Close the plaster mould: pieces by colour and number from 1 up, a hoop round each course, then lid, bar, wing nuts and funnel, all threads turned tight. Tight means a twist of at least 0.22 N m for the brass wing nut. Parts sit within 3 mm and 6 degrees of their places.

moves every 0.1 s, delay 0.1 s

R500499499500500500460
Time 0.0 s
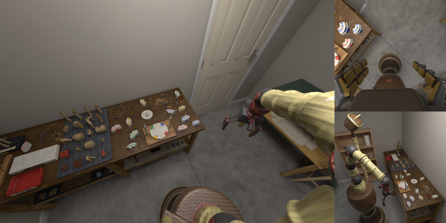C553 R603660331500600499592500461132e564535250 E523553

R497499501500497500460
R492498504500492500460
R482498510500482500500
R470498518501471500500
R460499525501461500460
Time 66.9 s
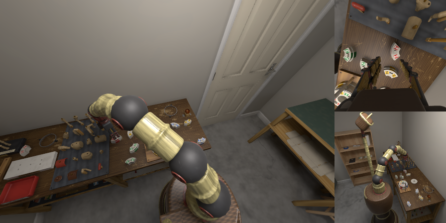C552 R403706354501600499437501578061e477575303 E487552

R487525507501504501500
R496514502
R500505500
hold
R501498500
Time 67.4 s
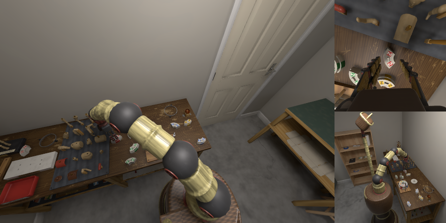C552 R398717356501600500441501581061e470586307 E487552

hold
hold
R503504498500499501500
R504510496500498501500
R504518496500498501500
R502521498500499501469
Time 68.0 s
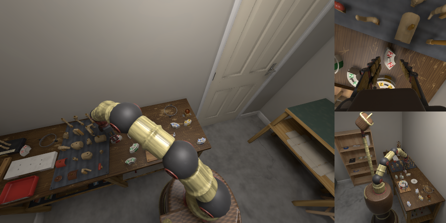C552 R398720356500600500440500580061e469587307 E487552

R501520499
R501514500500500500465
R501506499
hold
hold
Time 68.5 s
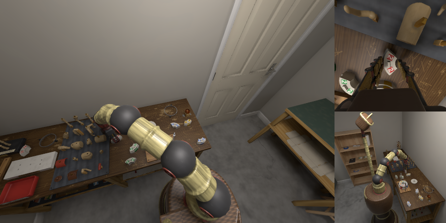C552 R398728355500600500439500579044e468592309 E487552

hold
hold
hold
hold
R502496500
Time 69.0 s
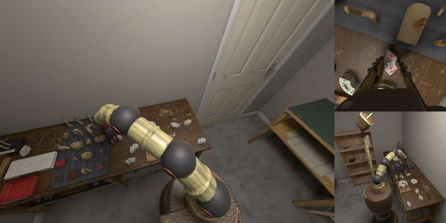C552 R398728355500600500439500579039e468592309 E487552

R502490499
R504482499
R512466497501499500500
R524453494500497500500
R536444491500496500500
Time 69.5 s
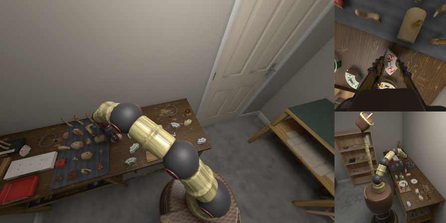C552 R402719355500600501438499579039e471587307 E487552

R545443490499495500500
R550445489500495499500
R551445489500494499500
R551447488499494498500
R552448487499494499500
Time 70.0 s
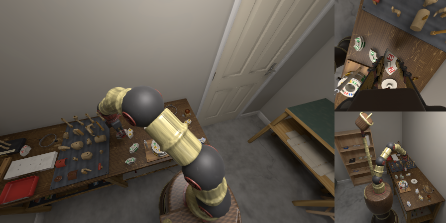C552 R420695351498600501432498574039e489562299 E487552

R555452487499494499500
R560457486500494499500
R564468486500493498500
R566479485499493498500
R568490485499493499500
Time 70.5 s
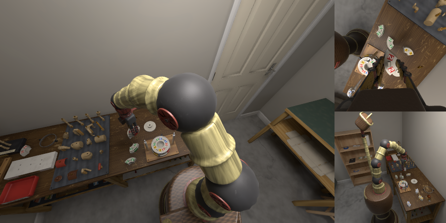C552 R451673344499600501424498565039e513544286 E487552

R568496485499492499500
R569499484500492499500
R568501484500492498500
R564508485500493498500
R559517486500494498500
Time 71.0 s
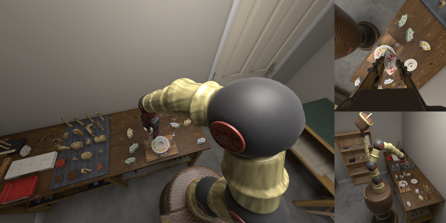C552 R483672337498600500416498554039e532536273 E487552

R545530490500495499500
R531540493
R517545496500498499500
R507541498500499499500
R502529499
